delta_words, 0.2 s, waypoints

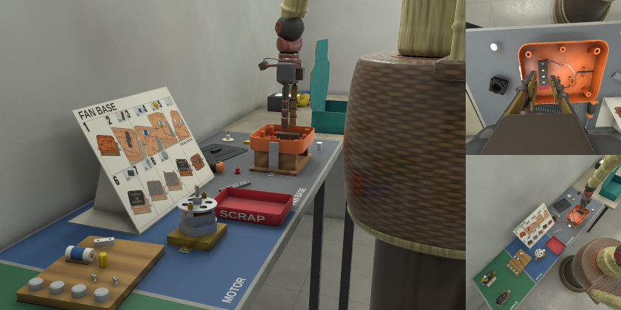R 167 290 1423, 0 100 0, -35 0 -94, 30. Base. Camera 414, 0 27 96, 100 0 0

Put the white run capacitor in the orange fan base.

R left 2 up 27 near 4 tipaway 0
